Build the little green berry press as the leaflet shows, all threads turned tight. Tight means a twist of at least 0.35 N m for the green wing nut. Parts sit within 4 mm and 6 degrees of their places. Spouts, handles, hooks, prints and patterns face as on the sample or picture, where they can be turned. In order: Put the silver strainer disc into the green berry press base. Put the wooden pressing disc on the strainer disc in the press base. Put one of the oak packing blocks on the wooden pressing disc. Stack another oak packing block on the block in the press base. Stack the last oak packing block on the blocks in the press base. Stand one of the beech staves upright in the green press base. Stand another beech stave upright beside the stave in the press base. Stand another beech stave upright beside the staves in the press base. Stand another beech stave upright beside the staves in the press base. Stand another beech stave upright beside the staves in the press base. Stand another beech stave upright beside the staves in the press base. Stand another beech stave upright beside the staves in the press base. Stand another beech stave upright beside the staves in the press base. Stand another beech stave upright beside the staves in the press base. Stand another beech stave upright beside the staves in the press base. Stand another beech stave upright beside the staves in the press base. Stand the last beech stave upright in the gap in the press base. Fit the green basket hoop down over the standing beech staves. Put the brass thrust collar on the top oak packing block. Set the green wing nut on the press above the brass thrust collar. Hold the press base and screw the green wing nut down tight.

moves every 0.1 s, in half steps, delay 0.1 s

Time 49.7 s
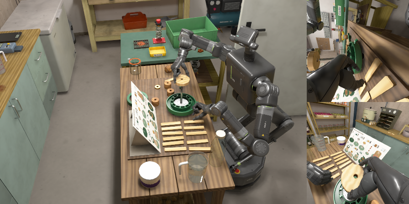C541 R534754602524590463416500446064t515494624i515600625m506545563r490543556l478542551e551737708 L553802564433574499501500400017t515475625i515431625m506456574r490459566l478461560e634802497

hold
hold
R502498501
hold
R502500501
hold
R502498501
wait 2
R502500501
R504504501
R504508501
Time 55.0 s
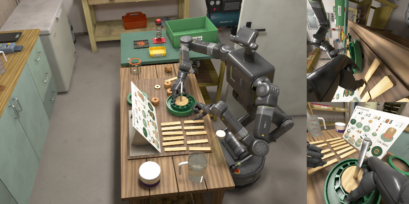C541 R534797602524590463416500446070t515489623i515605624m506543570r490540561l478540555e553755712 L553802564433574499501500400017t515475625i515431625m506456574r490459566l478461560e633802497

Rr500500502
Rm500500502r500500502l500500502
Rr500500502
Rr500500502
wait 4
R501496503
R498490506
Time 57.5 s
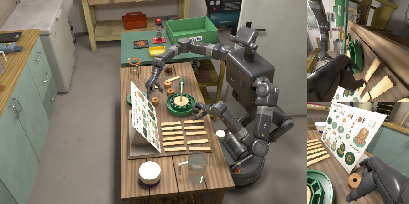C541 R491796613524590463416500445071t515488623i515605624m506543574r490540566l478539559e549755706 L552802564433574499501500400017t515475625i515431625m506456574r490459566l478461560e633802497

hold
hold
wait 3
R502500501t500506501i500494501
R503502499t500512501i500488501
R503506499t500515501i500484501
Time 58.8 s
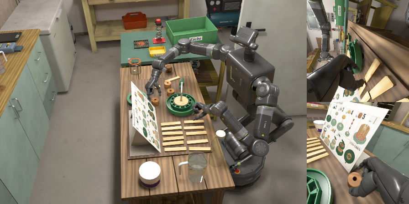C541 R491800613524590463416500446040t515509624i515583625m506544573r490540565l479539559e549756706 L553802564433574499501500400017t515475625i515431625m506456574r490459566l478461560e633802497

R503516499m500500501
R502516501
R503516499
R502516501
R503514499
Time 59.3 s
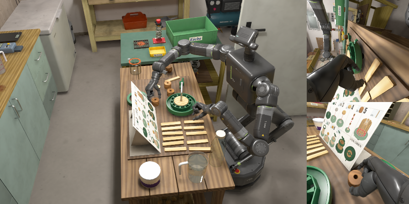C541 R491805613524590463416500446041t515508624i515586625m506544574r490540566l479539559e549759705 L553802564433574499501500400017t515475625i515431625m506456574r490459566l478461560e633802497

R502510501
hold
hold
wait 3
Rt500505500i500494500
hold
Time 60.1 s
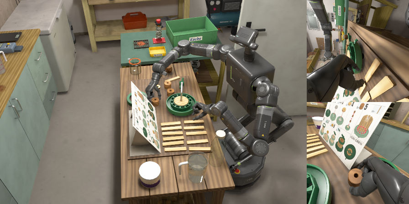C541 R491807613524590463416500446041t515508624i515586625m506544574r490540566l479539559e549759705 L553802564433574499501500400017t515475625i515431625m506456574r490459566l478461560e633802497

Rt500505500
Rt500504500i500495500
Ri500495500
Rt500503500i500499500
Ri500497500
Rt500508499i501492499m500500497r500500498l500500498
Rt501513498i502486498r500500497
Rt501514498m500500497l500500497
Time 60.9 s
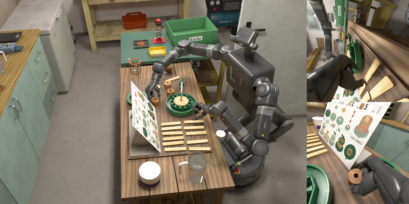C541 R491807613524590463416500446032t515514624i515578625m506544574r490540566l479539559e549759705 L553802564433574499501500400017t515475625i515431625m506456574r490459566l478461560e633802497

R501494498t501515498i501485498m500500497r500500497
R503486499m500500497r500500497l501501498
R507472498m500500497l501501498e497482501
R513454498m500500497r500500497l501501498
R525434494
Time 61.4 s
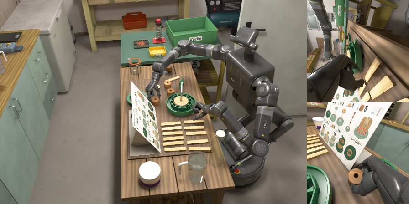C541 R491804613524590463416500446030t515515624i515577625m506544568r490540561l479540555e549757706 L553802564433574499501500400017t515475625i515431625m506456574r490459566l478461560e633802497

R540418489m500500497r500501497l500500498
R554408485
R560404485m500500497r500501498l500500498
R562402486
R563402484e506454506
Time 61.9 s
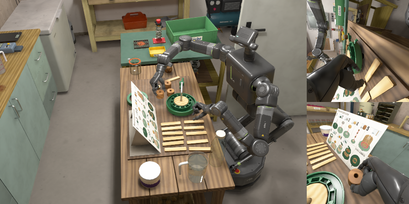C541 R502783610524590463416500446030t515515624i515577625m506544564r490541558l479541552e551749709 L553801564433574499501500400017t515475625i515431625m506456574r490459566l478461560e633802497

R563404484m500501499r500501499l500501499e504454501
R563402484
R565404485
R566406483r499501499
R570416482
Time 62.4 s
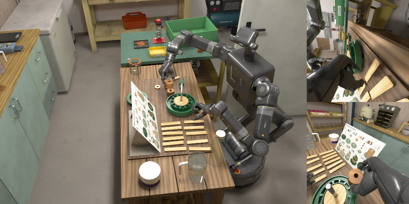C541 R516762607524590463416500446031t515515624i515577625m506545563r490542557l478542551e552740709 L553802564433574499501500400017t515475625i515431625m506456574r490459566l478461560e633802497

R572432481
R567458484
R556486486e501482496
R537506492e503490499 L502498501
R518512496
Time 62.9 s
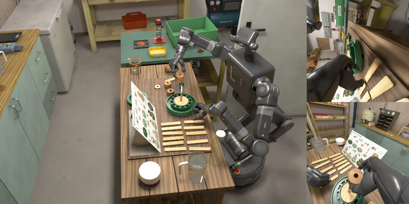C541 R533749602524590463416500446031t515515624i515577625m506545563r490542556l478542551e552733708 L553802564433574499501500400017t515475625i515431625m506456574r490459566l478461560e633802497

R506508500
hold
hold
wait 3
R503500499
R503502499
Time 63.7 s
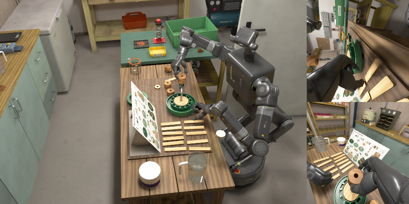C541 R534750602524590463416500446031t515515624i515577625m506545563r490542556l478542551e552733708 L553801564433574499501500400017t515475625i515431625m506456574r490459566l478461560e633802497

R503506499
R502508501
R502510501
R502510501
R503508499
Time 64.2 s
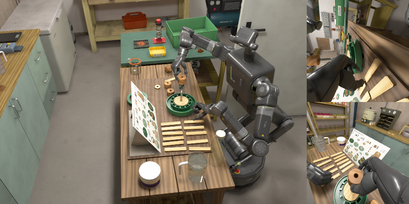C541 R534752602524590463416500446031t515515624i515577625m506545563r490542556l478542551e552734708 L553802564433574499501500400017t515475625i515431625m506456574r490459566l478461560e633802497

R503504499
hold
hold
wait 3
R502508501
R502524501
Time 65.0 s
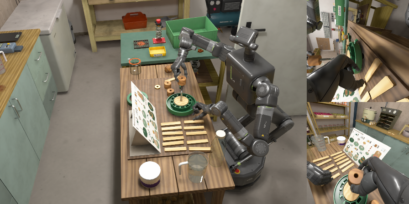C541 R534754602524590463416500446031t515515624i515577625m506545563r490542556l478542551e552735708 L553801564433574499501500400017t515475625i515431625m506456574r490459566l478461560e633802497

R502548501
R502566501
R502582501
R502588501e504532512
R504590501
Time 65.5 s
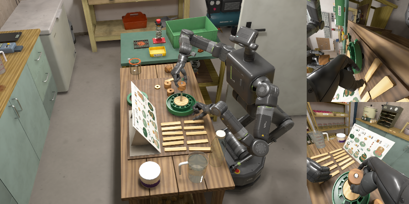C541 R534767602524590463416500446031t515515624i515577625m506545563r490542556l478542551e552740710 L553802564433574499501500400017t515475625i515431625m506456574r490459566l478461560e633802497

R504586501
R502578501
R502564501
R503540499
R503520499
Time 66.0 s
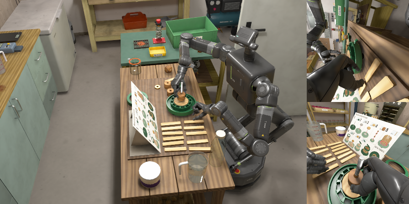C541 R534788602524590463416500446031t515515624i515577625m506545563r490542556l478542551e553749712 L553802564433574499501500400017t515475625i515431625m506456574r490459566l478461560e633802497

hold
R502500501
hold
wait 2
Rt501508499i501492499
Rt500501500i500499500
